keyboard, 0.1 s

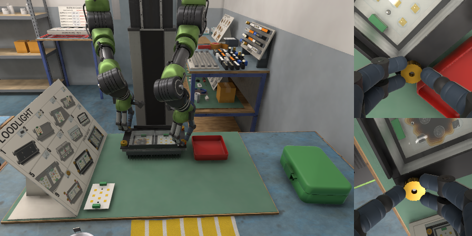R -200 502 797, 0 100 0, -24 0 -97, 15, tips 0 -17 144, 12 16 146, -12 15 146. L 30 502 707, 0 100 -1, 74 1 68, 15, tips 0 17 144, 12 -15 146, -12 -15 145. Base. Camera 1347, 1 50 87, 100 -1 0

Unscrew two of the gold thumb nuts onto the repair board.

R> a1 q12 x14 L> q12 x15
